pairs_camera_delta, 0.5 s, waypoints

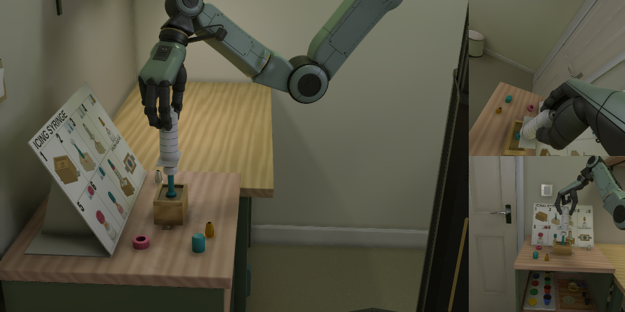R -145 -83 1341, -1 92 40, -39 36 -84, 32, tips 19 28 148, 31 78 150, 8 80 150, -14 52 67. Camera 703, 1 -92 -40

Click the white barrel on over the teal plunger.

position x=+0 y=+33 z=+12 rotation rx=-0.2 ry=+0.7 rz=-0.4 grip=-15 thumb thumb_x=+4 thumb_y=+40 thumb_z=-14 index index_x=-3 index_y=-21 index_z=-7 middle middle_x=-1 middle_y=-19 middle_z=-8 ring ring_x=+0 ring_y=+0 ring_z=+0
